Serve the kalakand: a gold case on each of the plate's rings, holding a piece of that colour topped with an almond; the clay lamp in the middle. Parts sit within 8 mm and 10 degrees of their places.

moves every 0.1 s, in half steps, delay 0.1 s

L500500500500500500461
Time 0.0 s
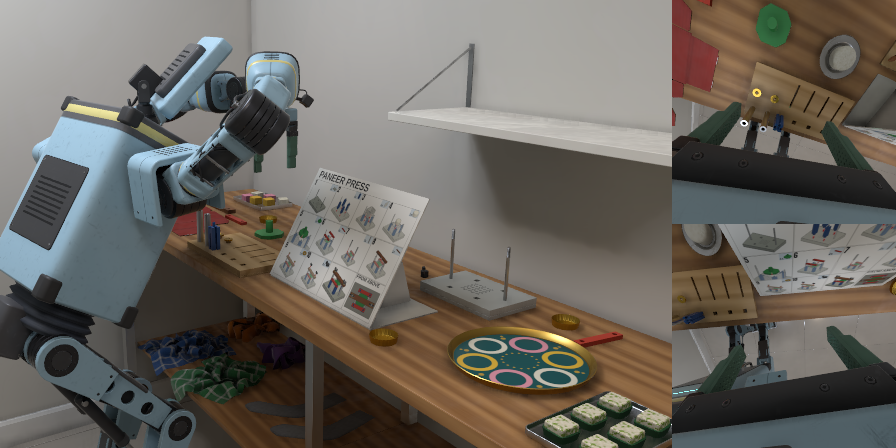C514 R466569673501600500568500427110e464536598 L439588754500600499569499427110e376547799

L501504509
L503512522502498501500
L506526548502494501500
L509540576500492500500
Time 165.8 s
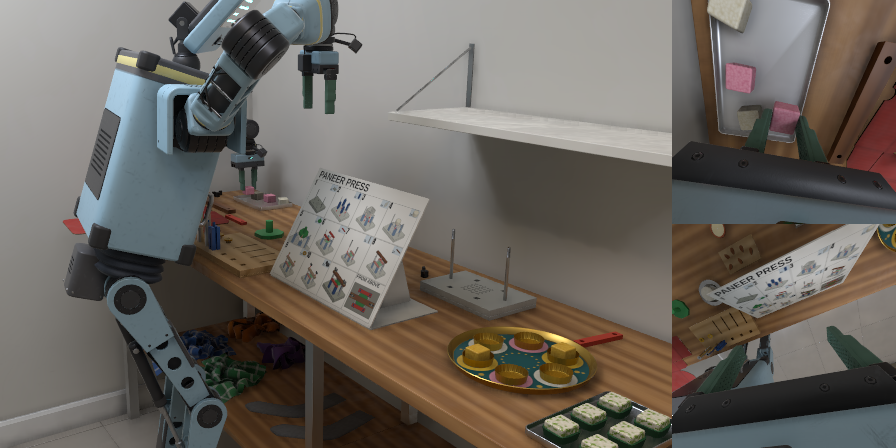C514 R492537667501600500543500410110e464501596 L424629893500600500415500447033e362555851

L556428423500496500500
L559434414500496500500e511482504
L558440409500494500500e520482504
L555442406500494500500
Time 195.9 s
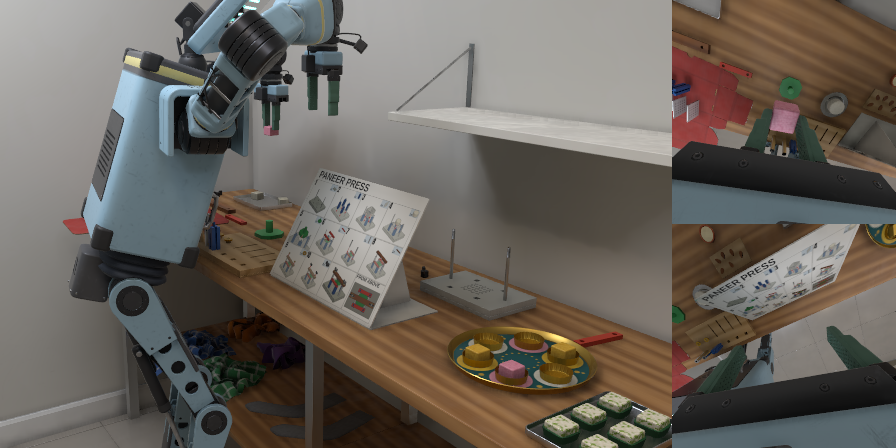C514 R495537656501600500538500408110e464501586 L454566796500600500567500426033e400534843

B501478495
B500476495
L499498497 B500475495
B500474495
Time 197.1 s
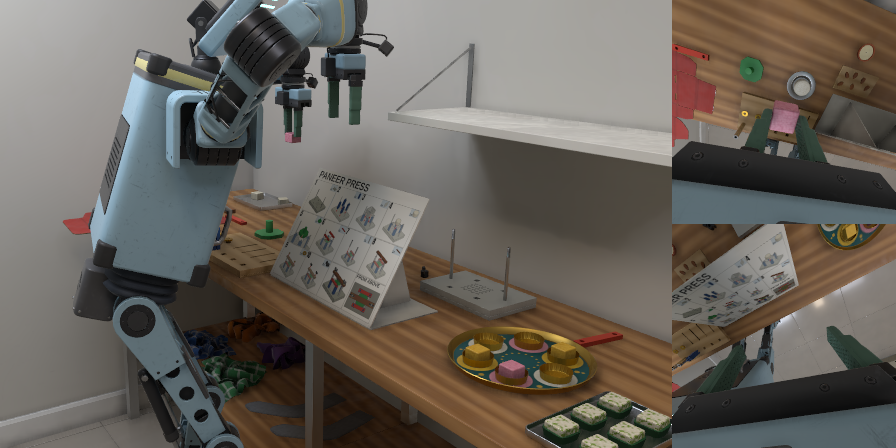C514 R507537618501600500533500406110e472501549 L473566759500600500563500422033e422534809

B501464493
B501464493
B501464492
B500463492
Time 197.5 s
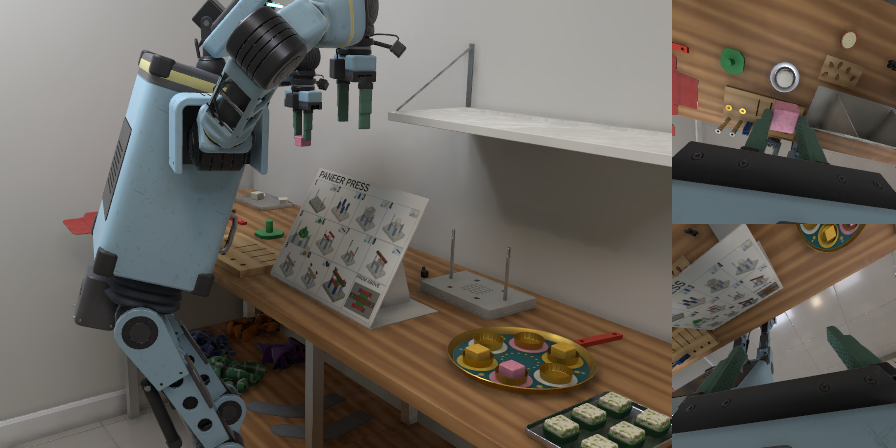C514 R511538601501600500531500405110e475501533 L481566743500600500561500421033e431534794

B500462492
B501461492
B501461492
B501460492
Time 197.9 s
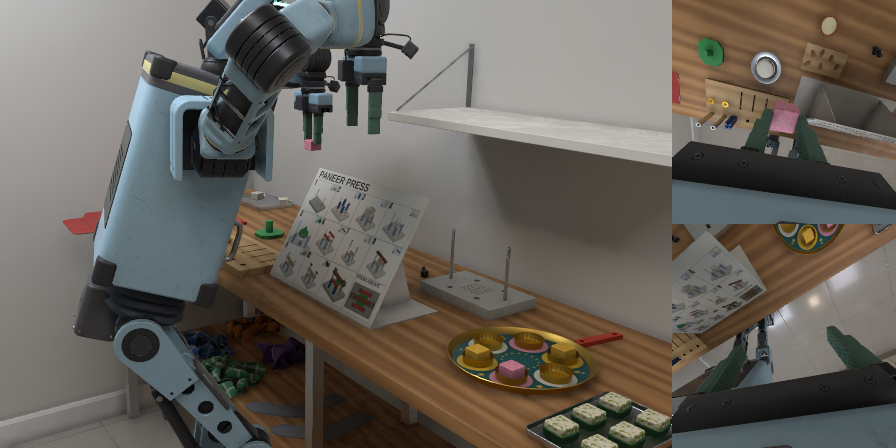C514 R516537580501600500529500404110e478501515 L490566723500600500559500419033e440534777

B501460491
B501460491
B500460492
B500460492
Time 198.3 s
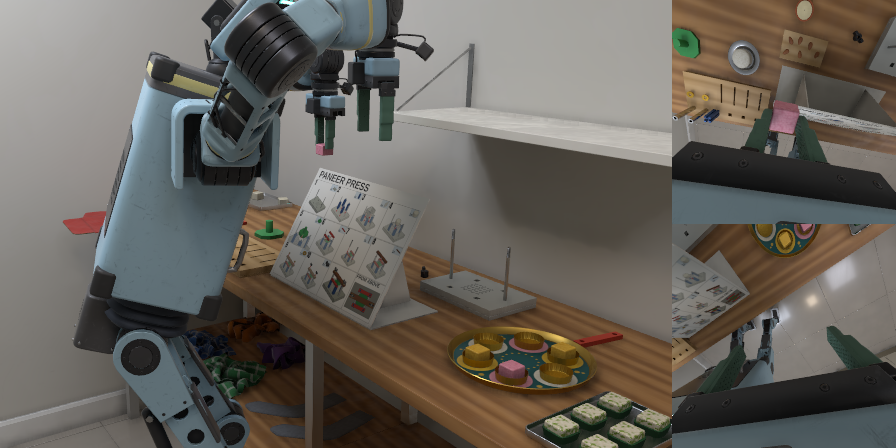C514 R519537563501600500526500404110e480501497 L497566706500600500557500418033e449534760

B501460491
L500500500 B501460491
B501459492
B501459492
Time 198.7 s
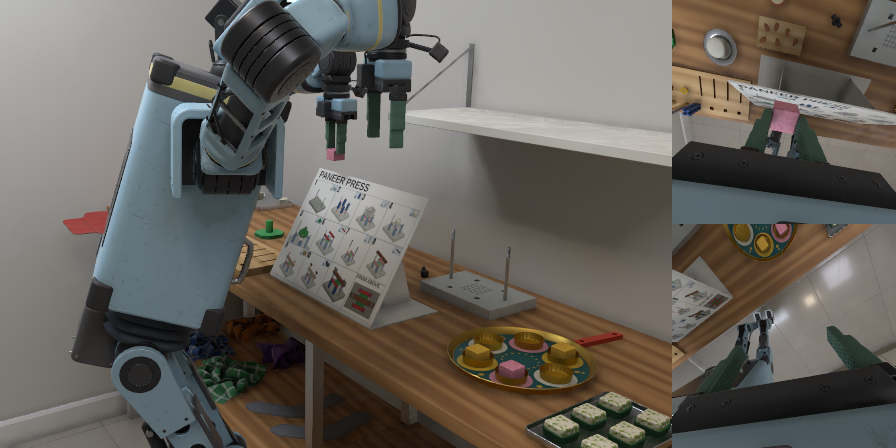C514 R523537541501600500524500403110e482501478 L505566685500600500555500416033e458534742

B501460492
B501460491
B500461491
B500460492
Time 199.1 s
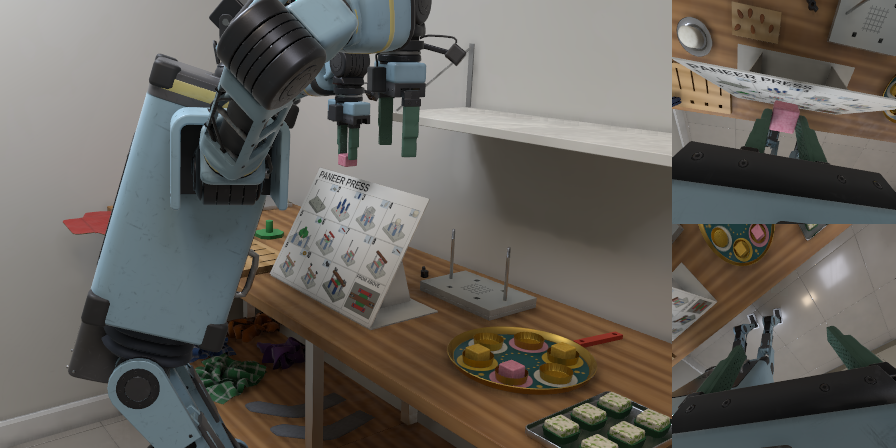C514 R526537524501600500521500402110e483501459 L511566668500600500553500415033e466534724

B501461492
B501461492
B501462492
B501463492
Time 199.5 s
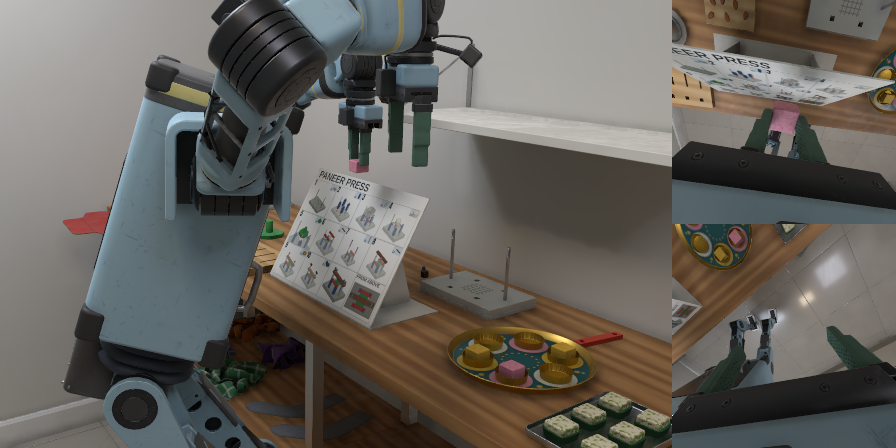C514 R528538503501600500519500402110e484501442 L517566647500600500550500414033e473534706

B501463492
B501463493
B500465493
B500466493
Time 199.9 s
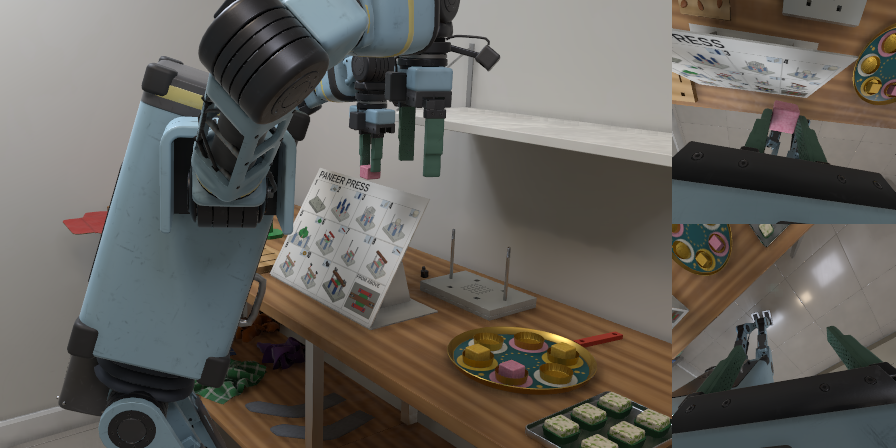C514 R530537487501600500517500401110e484501425 L522566632500600500548500413033e480534690

B501466493
B501467493
B501468493
B501470493
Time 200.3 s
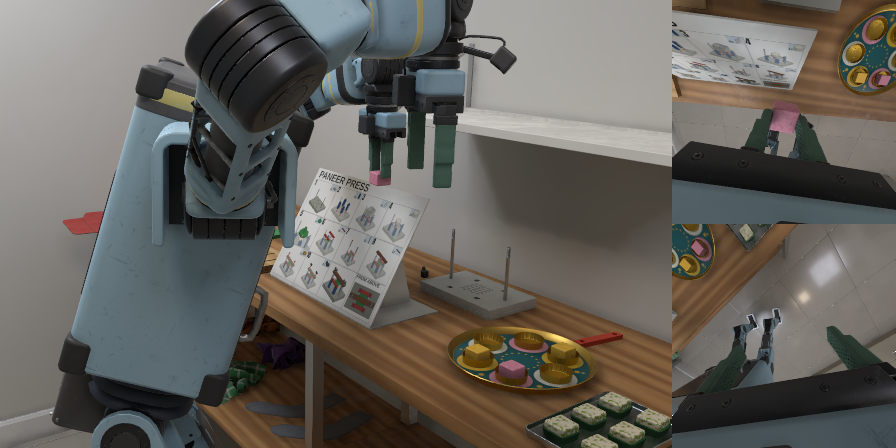C514 R531537471501600500514500401110e484501410 L526566616500600500547500411033e485534675

B500471494
B500472494
B501473494
B501474495
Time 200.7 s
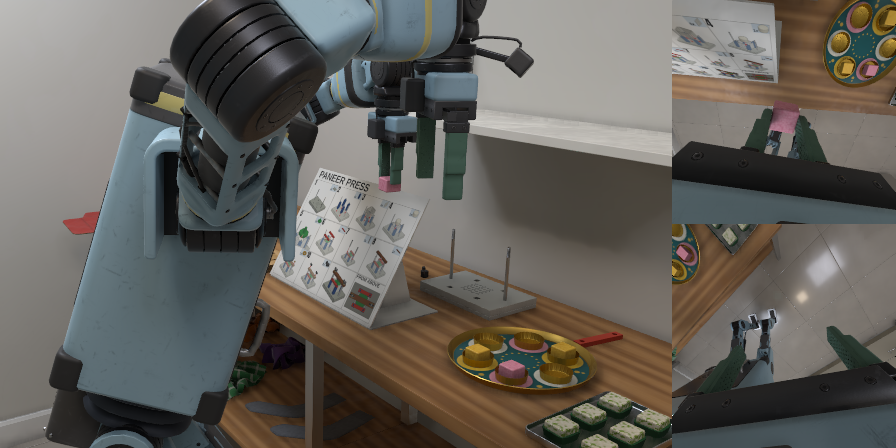C514 R532537456501600500513500401110e483501397 L529566602500600500545500411033e490534662

B500475495
B500476495
B501478495
B501480496
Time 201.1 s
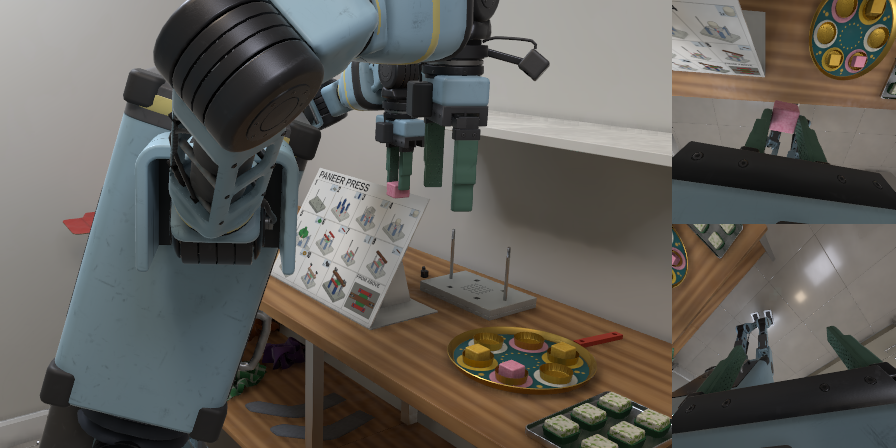C514 R532537443501600500511500401110e483501386 L533566588500600500543500410033e494534650

B500481496
B500482496
B500484497
B501485497
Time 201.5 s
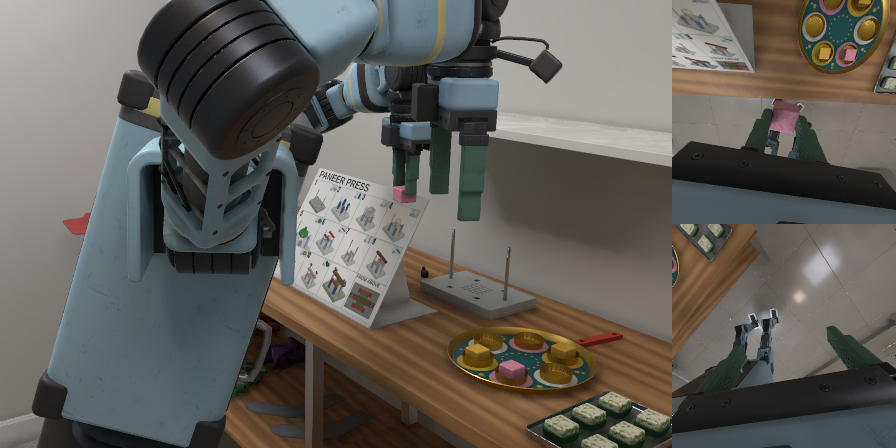C514 R533537435501600500510500400110e483501378 L534566580500600500542500409033e496534642

B501487497
B500489497
B500490498
B500491499
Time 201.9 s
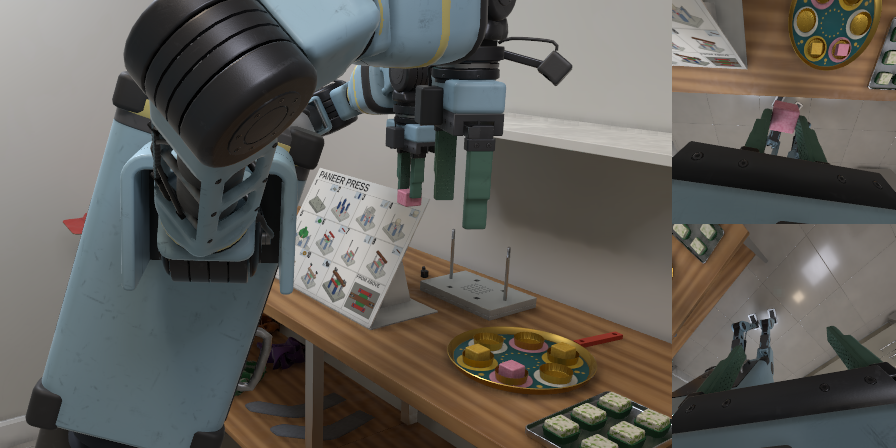C514 R533538429501600500509500400110e482501372 L536566574500600500541500409033e498534637

B500493499
B500494499
B500496499
hold
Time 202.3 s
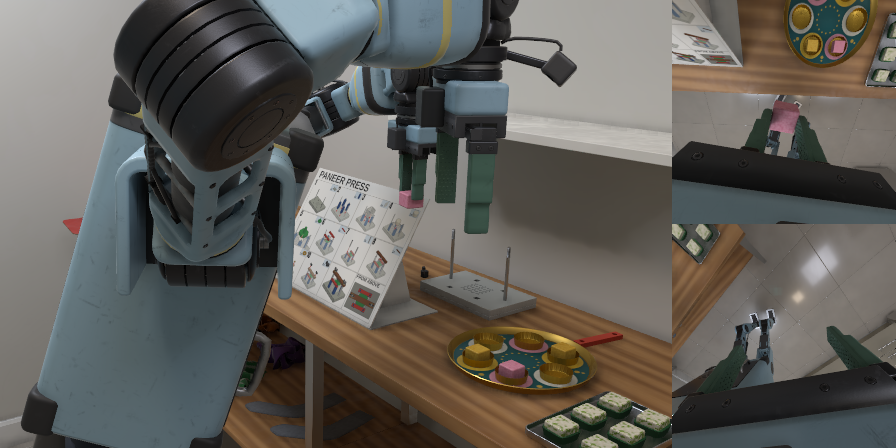C514 R533538425501600500509500400110e482501369 L536566571500600500541500409033e498534634

B500499500
hold
hold
L511510499
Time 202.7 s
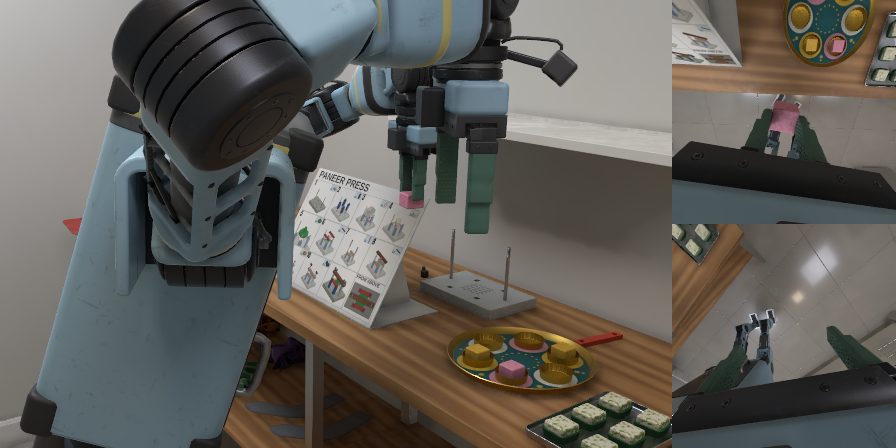C514 R533537425501600500509500400110e482501369 L536566570500600500541500409033e498534634

L525522500500498500500
L549540499500496500500
L570558497500494500500
L582572499498494499500
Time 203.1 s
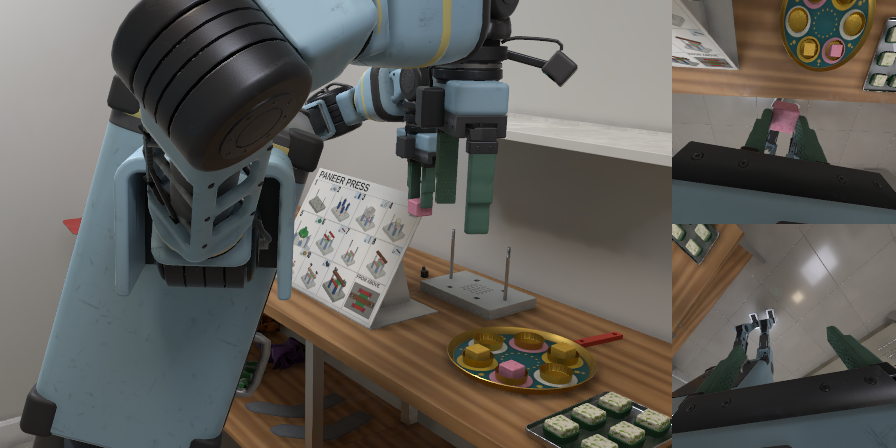C514 R533537425501600500509500400110e482501369 L544573570499600500543500410033e503538631

L587578503498494499500
L587578509501494498500e535528476
L588578513501494498500e533526475
L588580520501492498500e531530474
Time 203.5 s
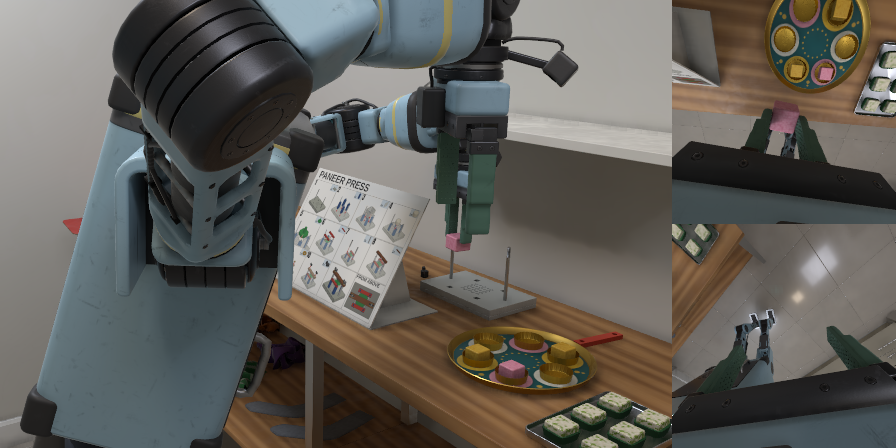C514 R533537425501600500509500400110e482501369 L563590572499600500547500412033e511545626

L586582526500492500500e532534472
L585582531499492497500e530532472
L581582536499494497500
L578580544501494498500
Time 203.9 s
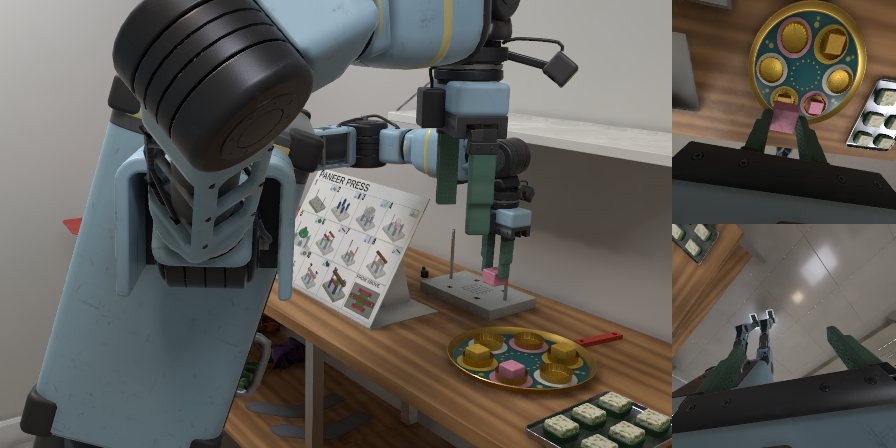C514 R533537425501600500509500400110e482501369 L581608578499600500553500415033e518552620

L575582547501492498500
L568578545501494498500
L557574537501496498500
L538558525501496498500
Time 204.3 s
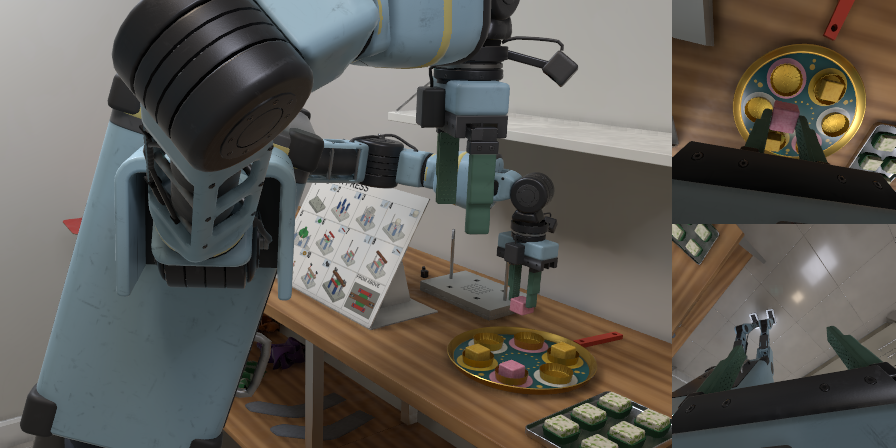C514 R533537425501600500509500400110e482501369 L596626588499600500556501417033e524560610

L521538513
L509518505
hold
hold
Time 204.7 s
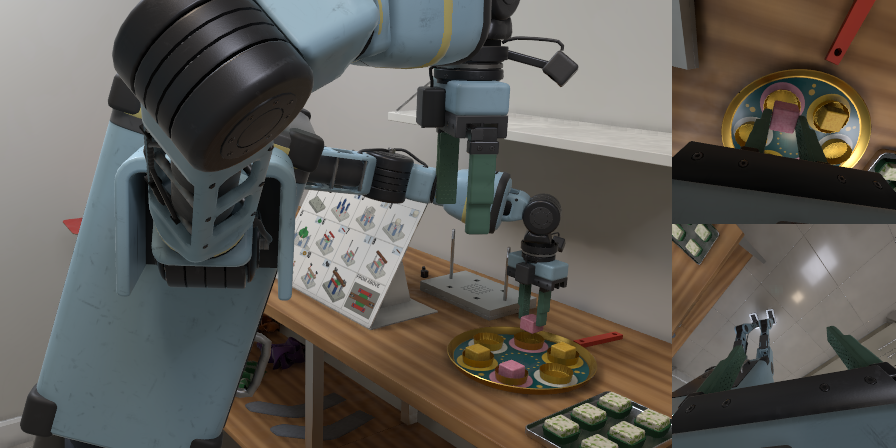C514 R533537425501600500509500400110e482501369 L600633591500600501557501418033e526563607

L497510501
L495520503498500499500
L495526503
L497526501
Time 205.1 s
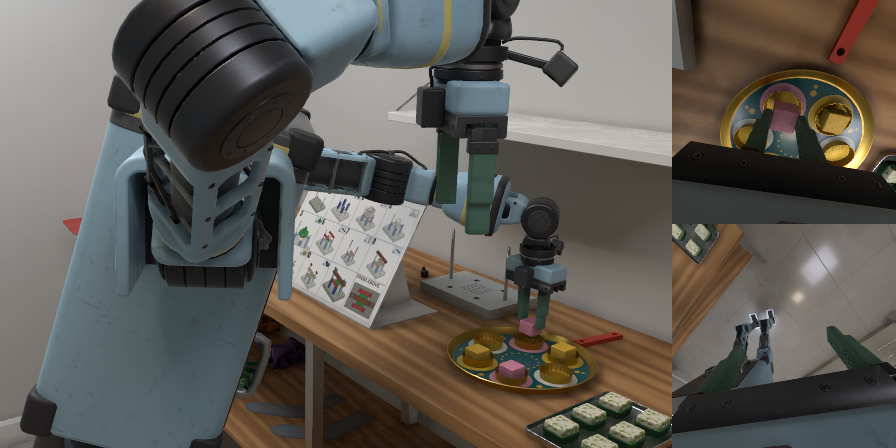C514 R533537425501600500509500400110e482501369 L599636591500600500557500418033e525565607

L500522500
L500518500e504502493
Le503498497
hold
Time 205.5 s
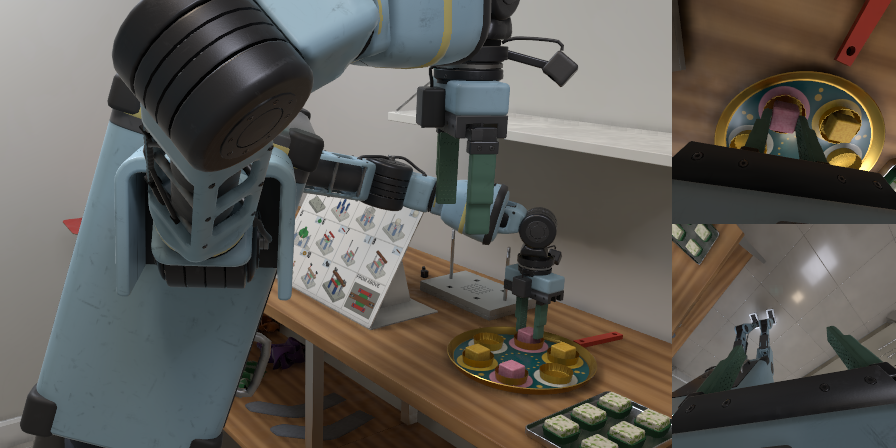C514 R533537425501600500509500400110e482501369 L599640591500600500557500418033e526566606

L500502500
hold
hold
L500500500500500500509
hold
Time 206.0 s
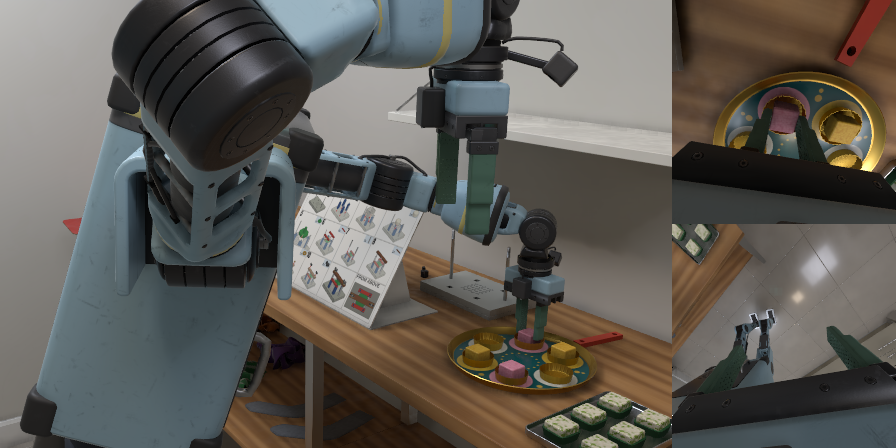C514 R533537425501600500509500400110e482501369 L599640591500600500557500418042e526566606

hold
hold
L500494500
L500480500
L492456498
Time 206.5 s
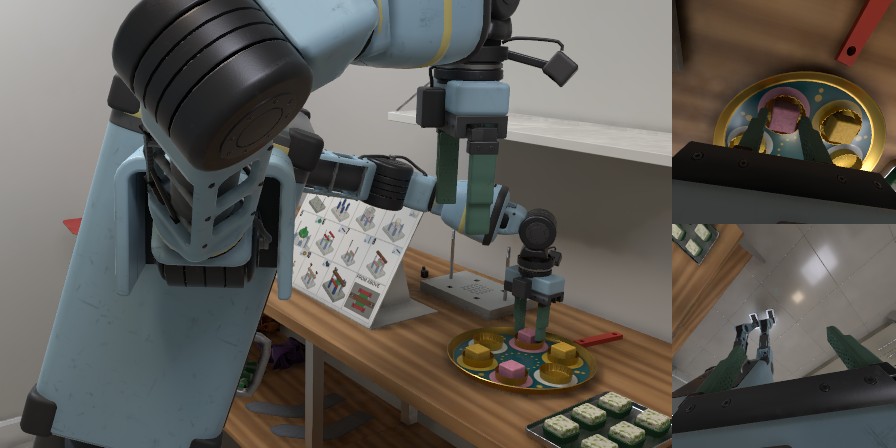C514 R533537425501600500509500400110e482501369 L599639591500600500557500418042e526565607

L475428492503504499500
L454408487503508497500
L435404481503510497500e457450564
L421406477503512497500e451450562
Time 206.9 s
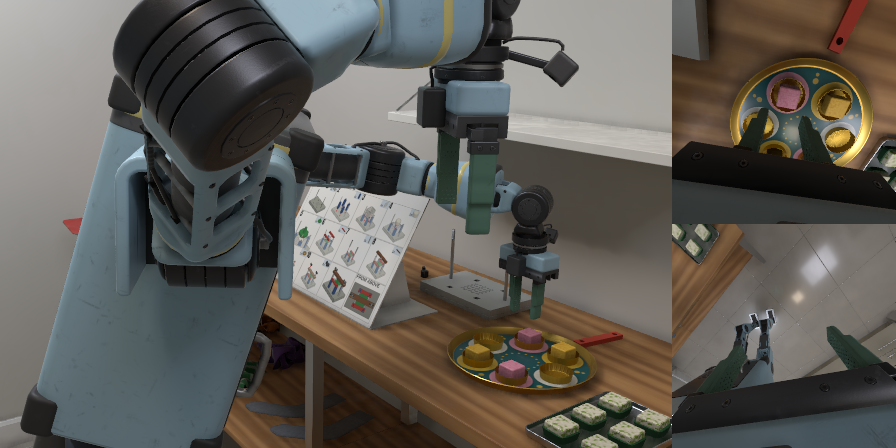C514 R533537425501600500509500400110e482501369 L592623589502600501554500416042e519556618

L412410474504512495500e446458556
L410414473504514495500e447462548
L408414473501514496500
L408416473501514496500
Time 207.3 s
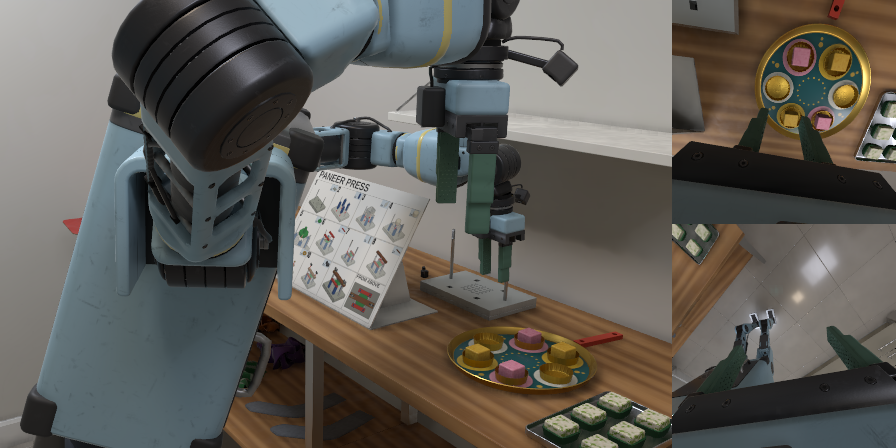C514 R533537425501600500509500400110e482501369 L574603583507600504545500411042e507548629

L410416473504514495500
L410416473504514495500
L410416473503514497500
L412418472501514496500e474460510
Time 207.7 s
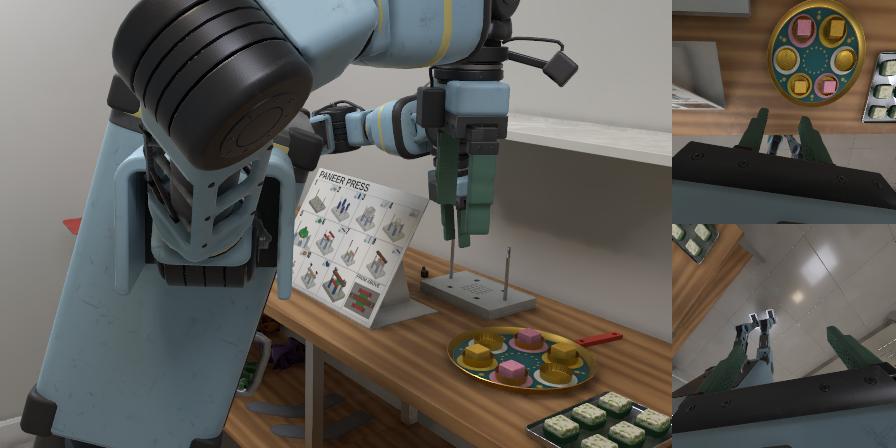C514 R533537425501600500509500400110e482501369 L554585577512599505536500407042e499541634

L416422473501512496500
L429434479501510496500
L450452486501508498500
L471472491500504500500
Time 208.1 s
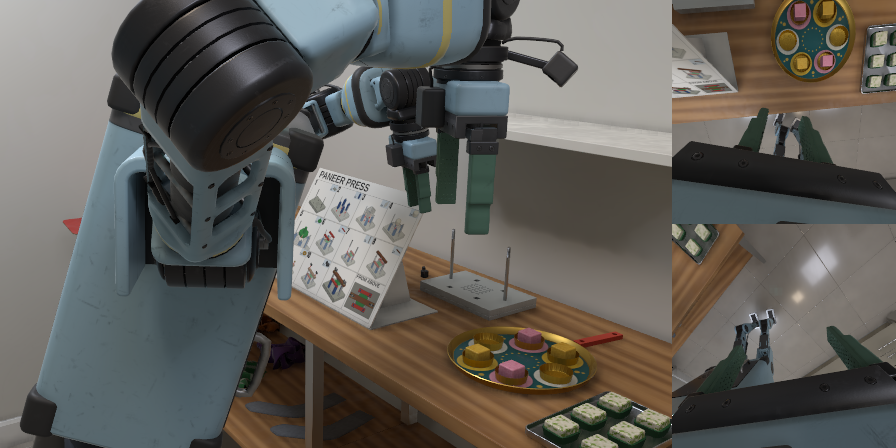C514 R533537425501600500509500400110e482501369 L537569572517598505528500404042e494534636

L489488494500502500500
hold
hold
hold
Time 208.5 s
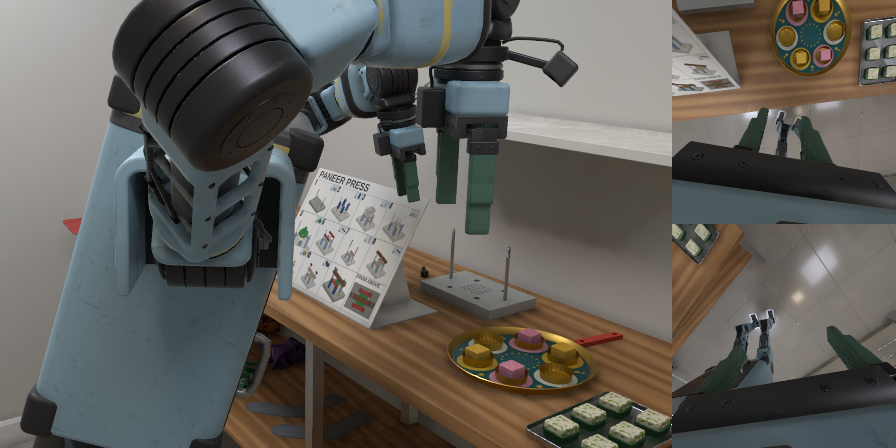C514 R533537425501600500509500400110e482501369 L535566571517598505526500404042e494534636

hold
B500502501
B500504501
B500506501
B500507501
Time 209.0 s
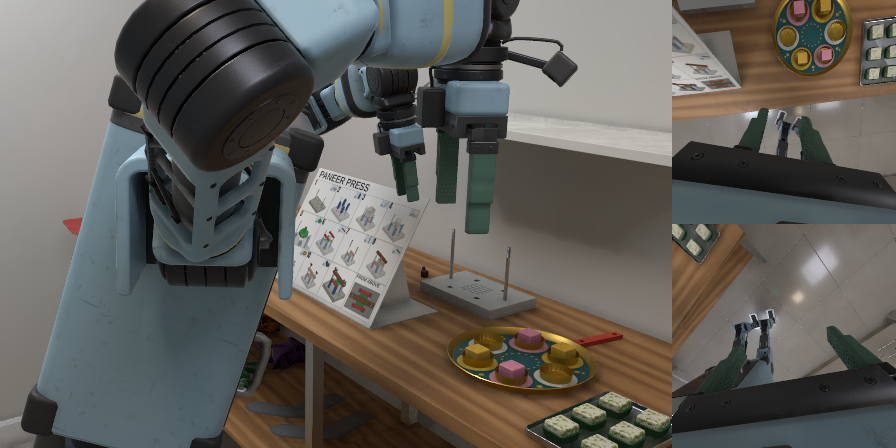C514 R533537427501600500509500400110e482501371 L535566572517598505527500404042e494534637

B500509502
B500511503
B500512503
B499513503
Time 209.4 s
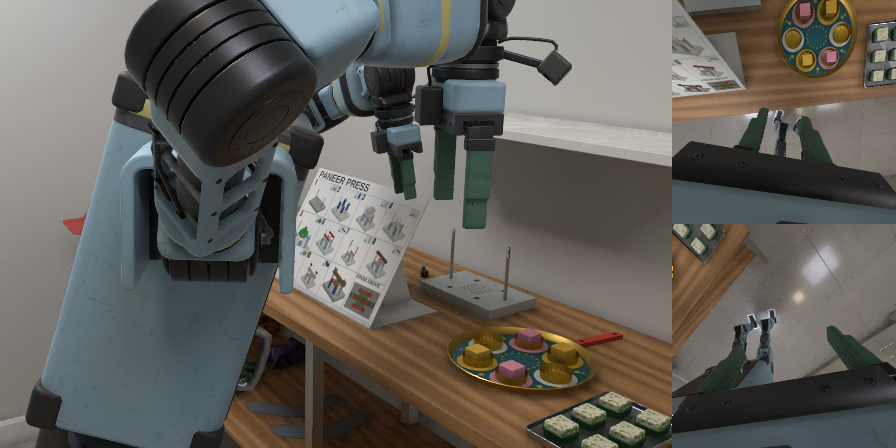C514 R533537432501600500510500400110e483501376 L534566578517598505527500404042e493534642

B499515504
B500517504
B500518504
B500520505
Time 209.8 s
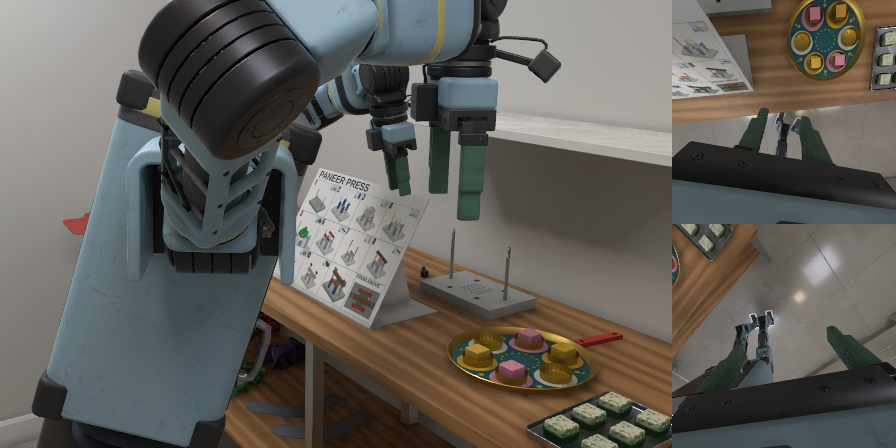C514 R533537440501600500511500401110e483501383 L532566586517598505528500404042e490534650

B500521506
B499523506
B499524505
B500525506
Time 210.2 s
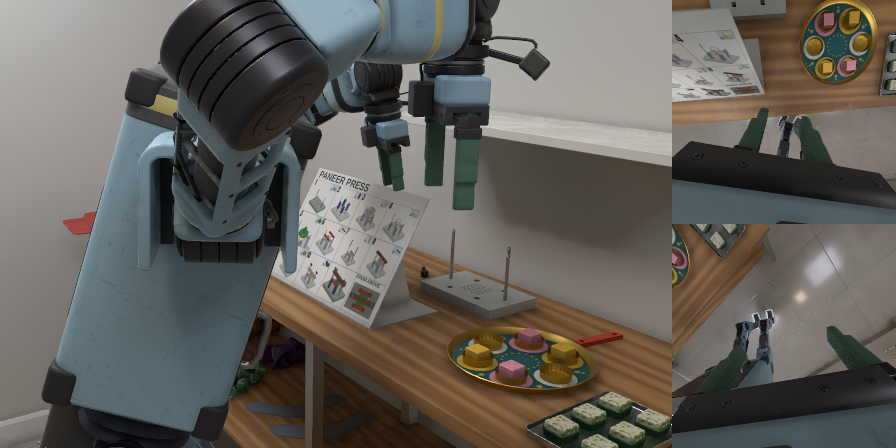C514 R533537452501600500512500401110e484501394 L529566597517598505530500405042e486534660

B500527506
B499528507
B499529507
L497500501 B499530507
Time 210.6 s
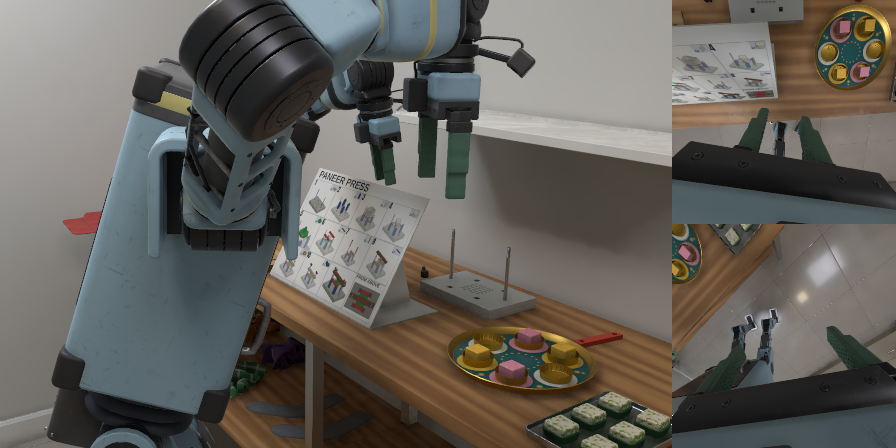C514 R532537465501600500515500401110e485501406 L526566611517598505532500405042e482534673

B499532508
B500532508
B500533508
B499535508
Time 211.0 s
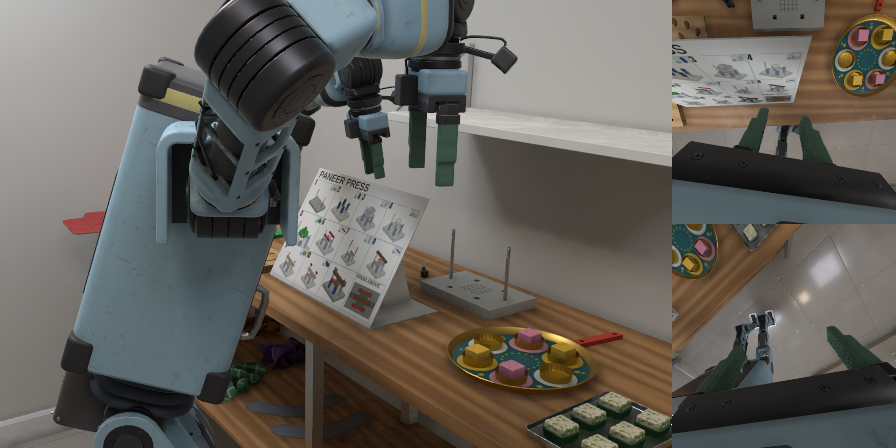C514 R532538484501600500517500401110e486501421 L521566629516598506535500406042e476534688

B499535509
B499536509
B499537509
B499537509
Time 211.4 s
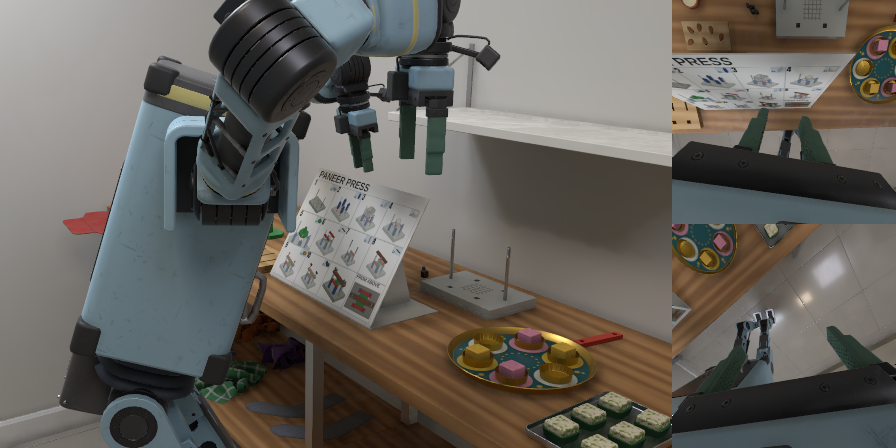C514 R530537502501600500520500402110e486501438 L515566647516598506537500407042e469534704

B499538509
B499539509
B500539509
B500539509
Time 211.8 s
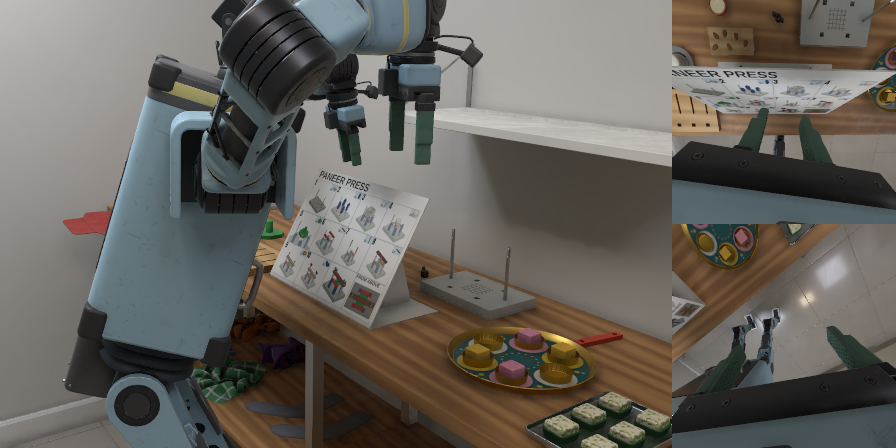C514 R528537521501600500523500403110e486501456 L509566666516598507540500408042e461534722

B499539510
B499540510
B499540510
B499540510
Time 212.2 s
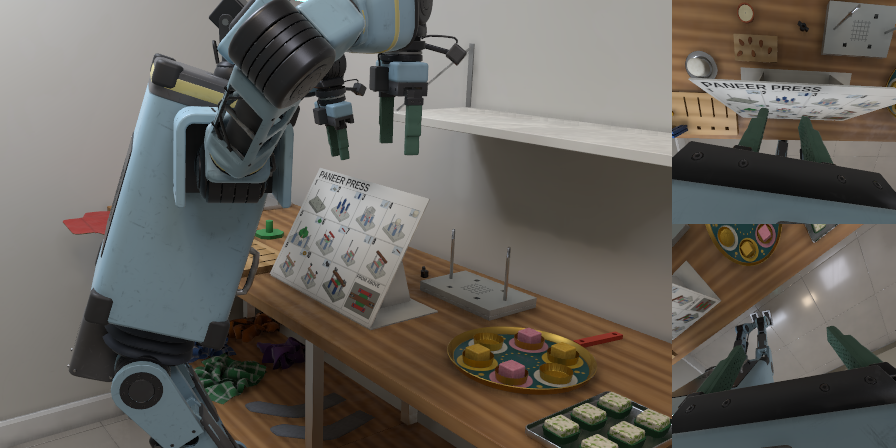C514 R525537539501600500525500403110e485501475 L503566682516598507542500409042e452534739

B499540510
B499541509
B499541509
B499540510
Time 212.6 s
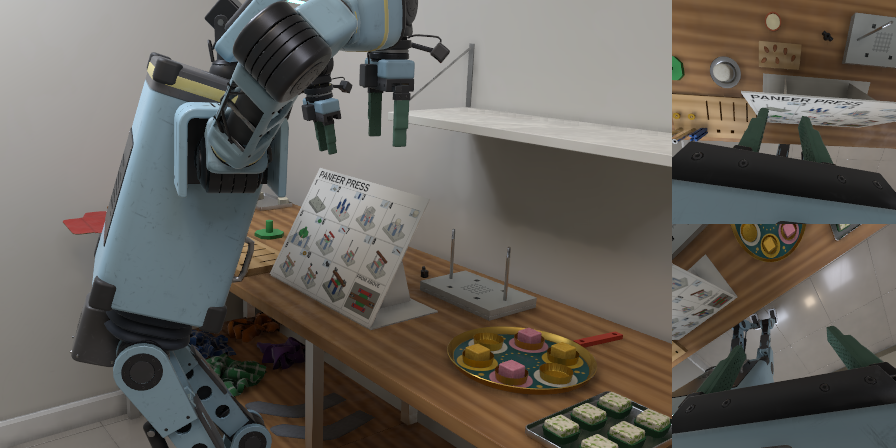C514 R521537561501600500529500404110e483501494 L494566704516598508545500411042e443534757

B499540510
B499540510
B499539509
B499538509
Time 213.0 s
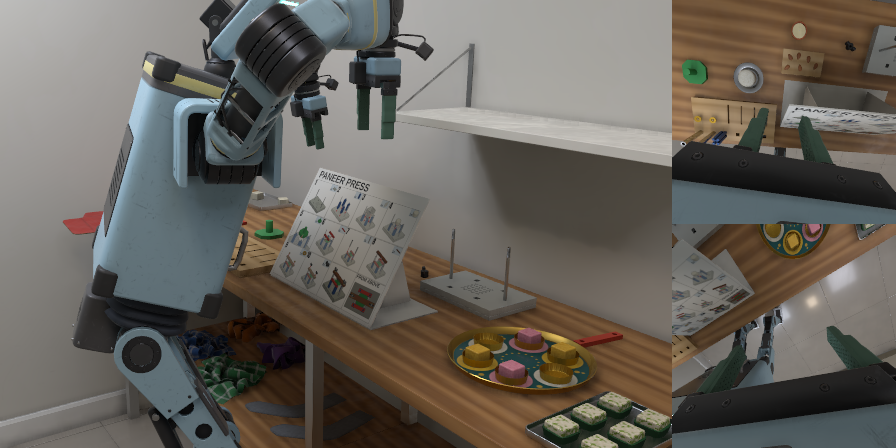C514 R518537578501600500531500405110e481501512 L487566720516598508548500412042e433534774

B499538509
B499538509
B499537509
B499536509
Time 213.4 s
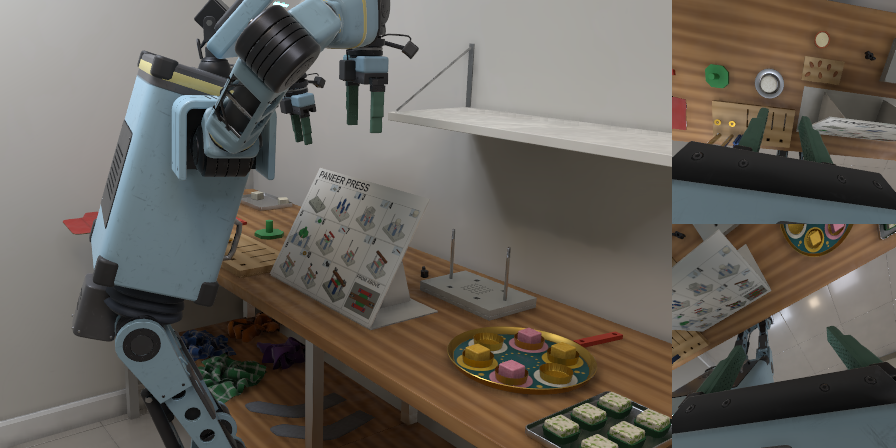C514 R513537599501600500534500406110e479501529 L478566740515598509550500414042e423534790

B500536509
B500535508
B499534508
B499533508
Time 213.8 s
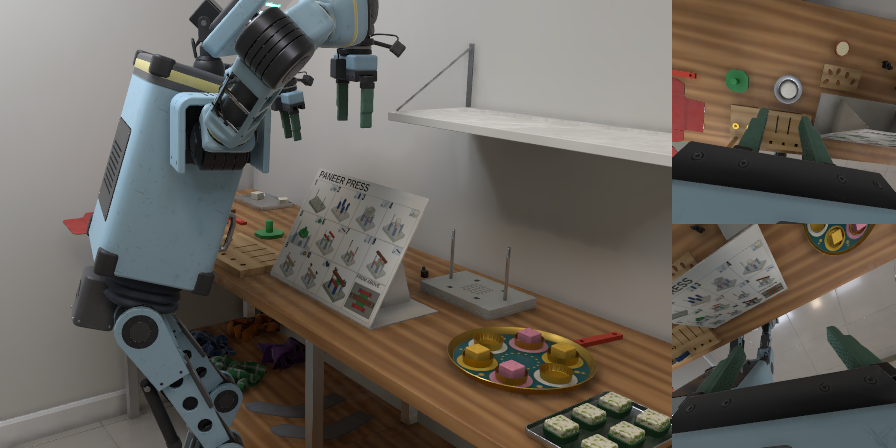C514 R509537616501600500536500407110e476501546 L470566756515598509553500415042e414534805

B499532508
B499531508
B499530507
B500529507
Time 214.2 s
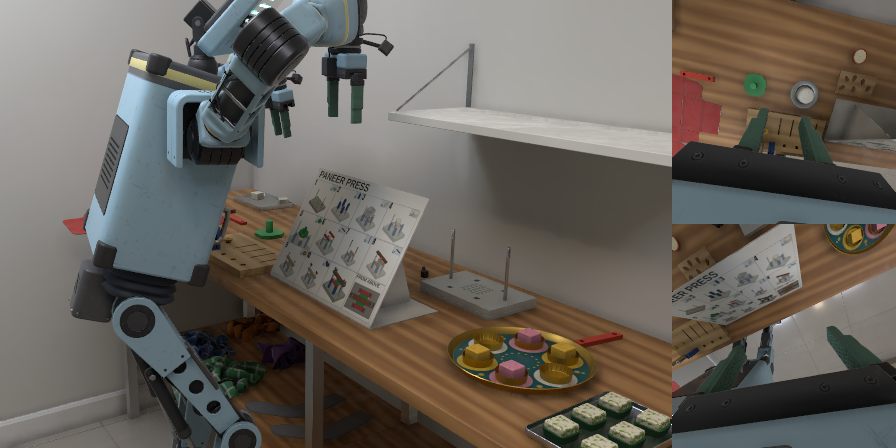C514 R504537631501600500539500408110e474501560 L462566770515598509555500416042e405534818

B500527507
B500526506
B499525506
B499523506
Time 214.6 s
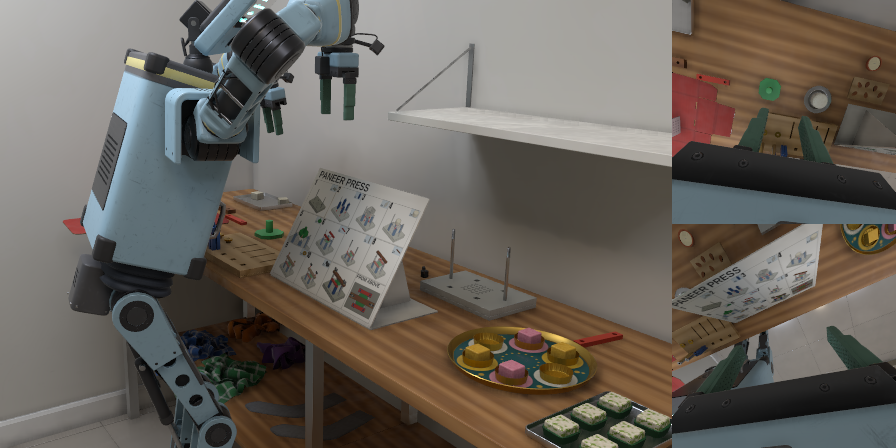C514 R501537643501600500540500409110e471501572 L456566781515598510556500417042e397534828

B500522505
B500521505
B500520505
B499518504
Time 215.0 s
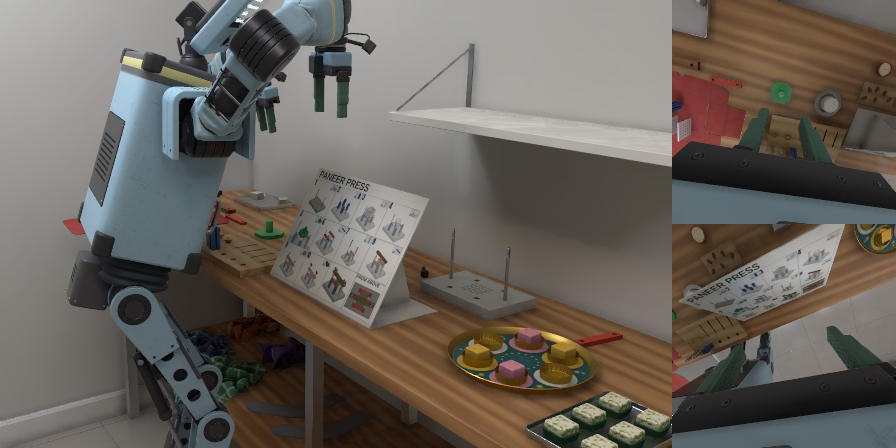C514 R498537652501600500542500409110e469501582 L451566789514598510557500418042e391534837

B499516504
B500514504
B500513503
B500511502
